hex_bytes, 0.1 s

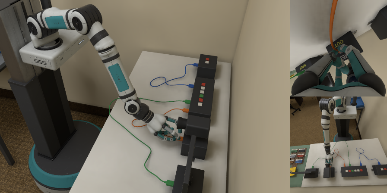R 136 961 818, 76 62 -20, 60 -79 -16, 49, tips 0 28 100, 9 -3 147, 20 28 147, -20 28 147, -8 -3 147. Base. Camera 1012, 0 66 75, 100 0 0

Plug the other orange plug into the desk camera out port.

7FE8168167EC7FC7FBB0C8008008007E780A7EC80080080080080080081880B7ED7FC8017FF
